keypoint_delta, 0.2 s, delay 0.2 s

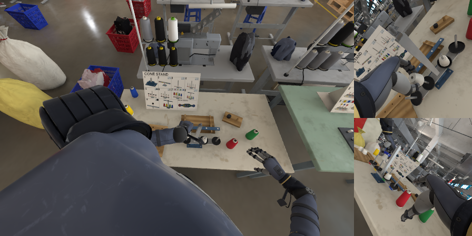R 418 723 145, -34 80 49, -42 -60 68, 96, tips 15 -12 123, 21 106 124, 4 106 125, -13 107 122, -28 104 102. L 65 722 308, 0 100 0, -40 0 -91, 28, tips 15 -24 124, 24 -66 126, 6 -67 125, -10 -43 56, -22 -42 51. Base. Head 44 60. Camera 889, 0 87 50, 100 0 0

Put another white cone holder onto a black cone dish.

R500500500t500500500 L502506500505500514493501487t501488497i499507498m500504498r500501500l500500500 B500500500 E499500
